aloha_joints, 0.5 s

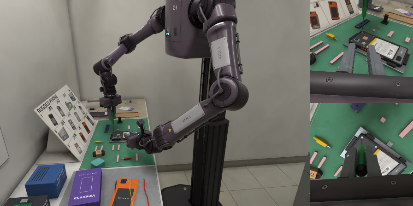R joints 51 42 -83 92 -69 -29 15, 409 -178 113, 0 0 -100, -88 -47 0, 14. L joints 7 36 -62 76 -12 34 -166, 354 6 90, 31 -93 -21, -95 -31 0, 20. Torso joints 935. Base. Camera 504 862 562, -30 -89 -34, -95 32 0
[0.120, 0.633, -1.085, 1.330, -0.206, 0.599, -2.892, 0.18, 0.893, 0.726, -1.453, 1.603, -1.213, -0.501, 0.260, 0.13, 0.935, 0.000, 0.000, 0.000]

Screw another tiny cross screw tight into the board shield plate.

[0.120, 0.631, -1.085, 1.327, -0.206, 0.601, -2.892, 0.18, 1.031, 0.715, -1.641, 1.617, -1.140, -0.419, -0.700, 0.00, 0.935, 0.000, 0.000, 0.000]
